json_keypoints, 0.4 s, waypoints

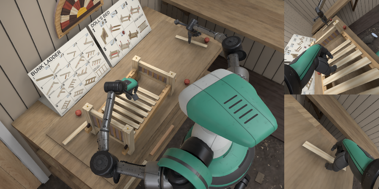R 493 -716 47, 0 0 -100, 17 -99 0, 34, tips 15 13 124, 15 81 125, 6 43 74, -10 40 66, -21 39 60. L 478 -64 171, 0 -7 -100, -6 100 -7, 15, tips 15 -26 124, 15 -68 125, 7 -43 74, -10 -41 66, -22 -39 60. Base. Camera -39 560 1320, 34 -46 -82, -81 -59 0
{"right": {"points": [493.4, -715.4, 167.4, 488.6, -689.2, 47.3, 497.7, -742.4, 47.5], "thumb": [14.9, 12.9, 124.4], "index": [14.8, 80.7, 125.4], "middle": [6.4, 43.3, 73.9], "ring": [-9.9, 40.3, 66.1], "little": [-21.5, 39.2, 59.5]}, "left": {"points": [477.8, -55.7, 290.7, 476.9, -46.8, 169.7, 479.1, -81.6, 172.2], "thumb": [15.0, -25.7, 123.9], "index": [15.2, -68.2, 125.4], "middle": [6.5, -43.1, 73.9], "ring": [-9.7, -40.6, 66.2], "little": [-21.6, -39.1, 59.7]}, "base": [0.0, 0.0, 0.000]}

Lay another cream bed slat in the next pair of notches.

{"right": {"points": [493.1, -716.5, 163.6, 488.3, -690.7, 43.6, 497.2, -742.9, 43.7], "thumb": [14.9, 15.4, 124.4], "index": [14.8, 78.1, 125.4], "middle": [6.4, 43.3, 73.8], "ring": [-10.0, 40.3, 66.0], "little": [-20.7, 39.3, 59.1]}, "left": {"points": [477.7, -55.8, 290.7, 476.7, -46.6, 169.7, 478.9, -82.0, 172.2], "thumb": [15.3, -26.2, 123.9], "index": [15.1, -67.6, 125.3], "middle": [6.5, -43.1, 74.0], "ring": [-9.7, -40.6, 66.3], "little": [-21.3, -38.3, 59.1]}, "base": [-0.1, 0.0, 0.000]}
